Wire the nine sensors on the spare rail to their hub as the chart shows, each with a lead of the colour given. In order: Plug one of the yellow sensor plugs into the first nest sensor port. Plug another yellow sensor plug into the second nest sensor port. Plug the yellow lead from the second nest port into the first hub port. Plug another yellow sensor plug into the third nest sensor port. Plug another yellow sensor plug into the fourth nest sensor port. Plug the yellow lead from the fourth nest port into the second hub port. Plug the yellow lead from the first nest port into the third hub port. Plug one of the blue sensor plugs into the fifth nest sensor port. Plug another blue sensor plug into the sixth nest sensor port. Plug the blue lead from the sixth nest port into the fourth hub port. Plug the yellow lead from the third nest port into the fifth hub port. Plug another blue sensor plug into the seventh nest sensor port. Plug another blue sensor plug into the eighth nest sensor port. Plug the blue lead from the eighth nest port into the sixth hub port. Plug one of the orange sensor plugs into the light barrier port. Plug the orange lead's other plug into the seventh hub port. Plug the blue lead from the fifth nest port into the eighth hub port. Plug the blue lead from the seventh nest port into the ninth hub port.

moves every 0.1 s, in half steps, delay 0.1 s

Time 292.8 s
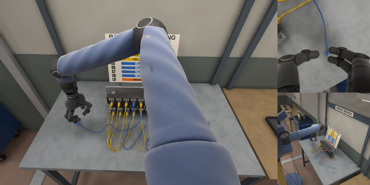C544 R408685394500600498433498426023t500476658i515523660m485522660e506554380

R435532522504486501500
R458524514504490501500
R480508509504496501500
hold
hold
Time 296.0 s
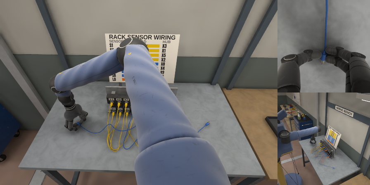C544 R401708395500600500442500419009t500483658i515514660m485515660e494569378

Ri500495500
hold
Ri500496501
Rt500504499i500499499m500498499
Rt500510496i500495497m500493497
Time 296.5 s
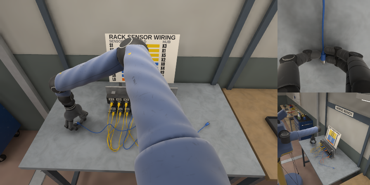C544 R401708395500600500442500419010t500480658i515509660m485517659e494569378

Rt500515493i500491494m500489495
R498486499t500514493i500489494m500488495
R498466499t500513493e500474500
R500442498t500511494i500490495m500490496
R503422497t500509495i500492496m500492496
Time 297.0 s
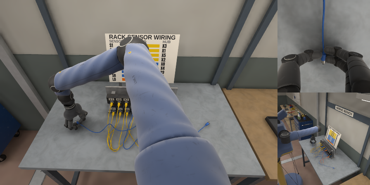C544 R401705395500600500442500419005t500484658i515509659m485515659e494567378

R522412488500506498500t500510495i500491496m500491496
R547406480500514498500t500512494i500490495m500490495
R571408472498520500500t500513493i500488494m500489495e584444506
R588410466498524500500t500514492i500487493m500488494e604444503
R598412463498526499500e607448498
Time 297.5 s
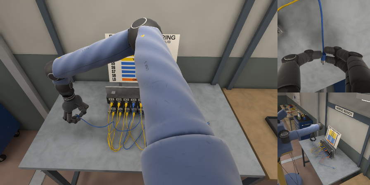C544 R410683392500600501435500424005t500484658i515509660m485515660e508551380

R600410461498528499500t500514492m500487494e612450493
R601416460498528499500e610454487
R604422462500528498500e611454481
R613436464500530498500e622464476
R619452466498530499500e622472470
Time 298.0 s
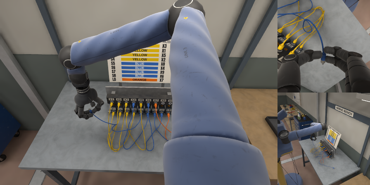C544 R437660382499600502418500443005t500485658i515509660m485515660e539537377

R629476472498530499500e616456461
R632498476497530497500e613464458
R631512480498528499500e618492454
R632526484498528499500e626520452
R622528486496526501500t500511494i500490494m500490495e623530449
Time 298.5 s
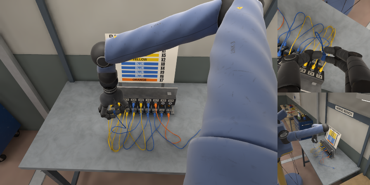C544 R471656375499600501406500467004t500485658i515509660m485515660e571529367

R609526490496522501500t500510495i500491495m500491495e611530448
R599522492497518503500e609544442
R601524500496516507500
R609526508496516509500
R615526523495512514500
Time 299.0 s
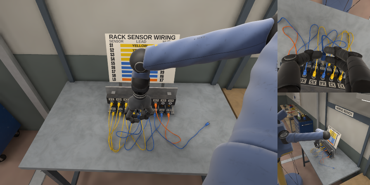C544 R501663374495600498401495486005t500484658i515509661m485515660e603539351

R614526536497508519500e614540396
R603526551498506523500e592538405
R588524565499502523500e570536423
R567522572500500518500e539532457
R541518574501500512500e510524491
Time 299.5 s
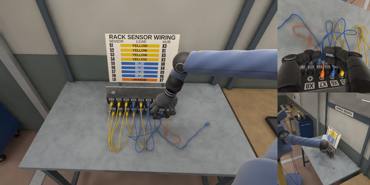C544 R529671385477597496403477493005t500484658i515509661m485515660e629549327

R517514568501502506500t500511494i500490494m500490495e489510515
R504512550500502502500t500513493i500489493m500489494e484510520
R500500533t500514492i500487492m500488493e487502515
R499498511t500511494i500490494m500490495
Rt500510495i500490495
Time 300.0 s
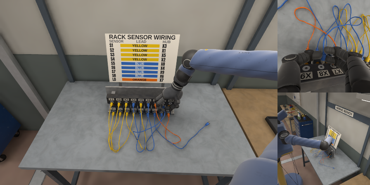C544 R535675402471595495405470494004t500485658i515509661m485515660e627551329

hold
Rm500491495
hold
hold
R496496499
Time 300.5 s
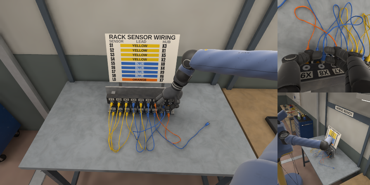C544 R535675402471596496405471494005t500485658i515509661m485515660e627551329

hold
R496496499
hold
hold
hold
R499500496504506501500
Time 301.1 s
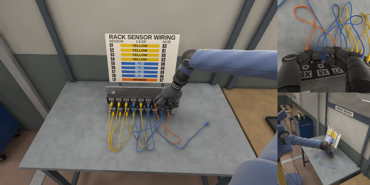C544 R535675402471596496405471494005t500485658i515509661m485515660e627551330

R501504498506512501500
R502502501504510501500t500511494i500489494m500490495
R499498506i500490494
R496498507
R496498507
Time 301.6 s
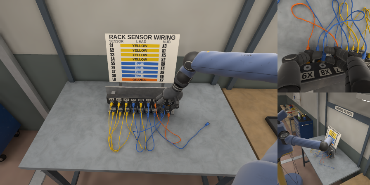C544 R536675403470595500405470499005t500485658i515509661m485515660e629553327

R498496509
R500494508i500489494
R500496508t500513493i500488493m500489494
R499496511t500514492i500487492m500488493
R499496513t500515492i500486492m500487493
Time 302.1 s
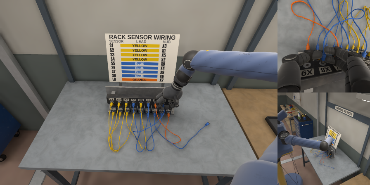C544 R535675405470595500405470499004t500485658i515509661m485514660e628553328

R499496515
R499496513
R499496511
R499496513
R498496499
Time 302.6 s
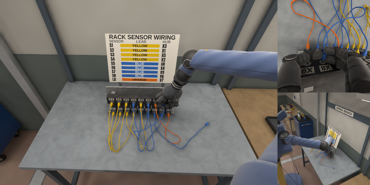C544 R536675406470595500405470499004t500485658i515509661m485514660e627553329

hold
hold
hold
hold
hold
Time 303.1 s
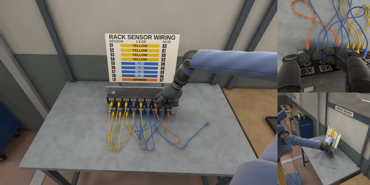C544 R535675406470595500405470499004t500486658i515509661m485514660e628553329

R498496499
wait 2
R497498497t500512493i500488493m500489494
Rt500504497i500498496m500496497
R497500497t500495500i500509498m500505499
Rt500491501i500512499m500508500
Rt500491501i500512500m500508500
R498496499i500507501
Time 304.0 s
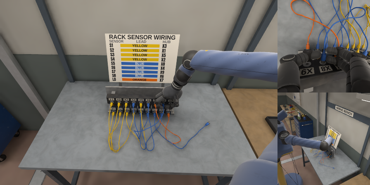C544 R535676406470595500405470499017t500479658i515518660m485520660e628553329

Rt500498500i500502500m500501500
R499492496
R501478489500500498500t500501500
R505462478
R504450460500500492500
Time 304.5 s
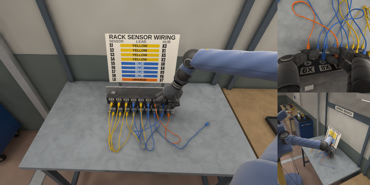C544 R536673405471596500404471499024t500476658i515522660m485522660e628553328

R506446441499502486500
R516450430497506480500e513466478
R537460433499514478500e516470471
R570486460498526482500e526488463
R602512489497536486500e532508455
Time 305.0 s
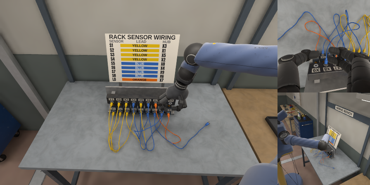C544 R543662390485599502401484507023t500477658i515522660m485522660e633545321

R617528506496540491500e530518455
R616534512496542493500e527526458
R613536513498542492500e524522465
R608542512498540490500e520526472
R608544512498540492500e515522478
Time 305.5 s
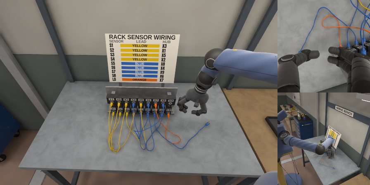C544 R574670393492600503410492543023t500477658i515522660m485522660e641549309

R608550510498538492500e512526481
R608550512498538492500e507522488
R604554513496538493500e505526495
R598548515499536494500
R585544512499530494500
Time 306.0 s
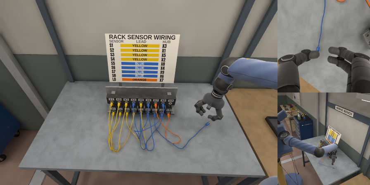C544 R603685397498600501431498572023t500477658i515522660m485522660e644555304

R563534505499524494500
R538520505499516496500
R517508502
R504498501
hold
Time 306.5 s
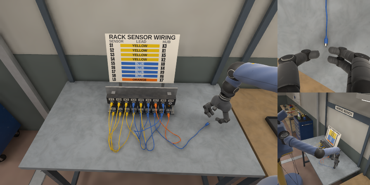C544 R616692399500600499443501582023t500477658i515522660m485522660e644559305

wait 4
R499496496
hold
hold
R498496499
hold
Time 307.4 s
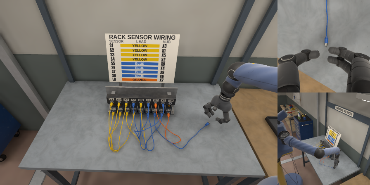C544 R616692399500600499443501582023t500477658i515522660m485522660e644559305

R491502496
R482514492502498500500e494504510
R470528487502496500500
R460542481500494500500
R463548482
R475542490502498500500
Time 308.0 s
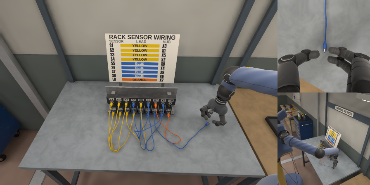C544 R611698397500600500441500581023t500477658i515522660m485522660e643561307

R488534495502498500500
R497526495
R499516496
hold
hold
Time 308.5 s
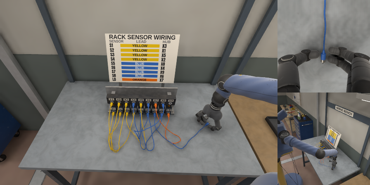C544 R608708396501600500440500580023t500477658i515522660m485522660e642565309

Rt500504500i500497500m500496500
R498496499i500496500
Rt500504500m500496500
R498498499t500503500i500496500m500496500
Rt500503500i500496500m500496500
